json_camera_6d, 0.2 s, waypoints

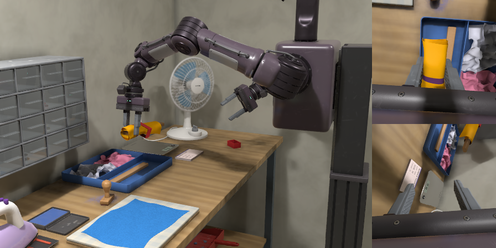R 175 -56 1806, -82 56 -14, -48 -80 -36, 66. L -193 24 1519, -8 99 8, -89 -11 44, 31. Base. Camera 1405, -1 -97 -24
{"right": {"position": [0.175, -0.056, 1.806], "rotation": [0.309, 0.226, -0.924, -0.482, -0.800, -0.357], "gripper": 0.066}, "left": {"position": [-0.193, 0.024, 1.519], "rotation": [-0.445, 0.042, -0.895, -0.892, -0.106, 0.438], "gripper": 0.031}, "base": [0.000, 0.000, 0.000]}

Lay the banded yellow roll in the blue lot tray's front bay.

{"right": {"position": [0.176, -0.039, 1.811], "rotation": [0.309, 0.225, -0.924, -0.483, -0.800, -0.356], "gripper": 0.066}, "left": {"position": [-0.193, 0.041, 1.524], "rotation": [-0.448, 0.042, -0.893, -0.891, -0.106, 0.442], "gripper": 0.026}, "base": [0.000, 0.000, 0.000]}
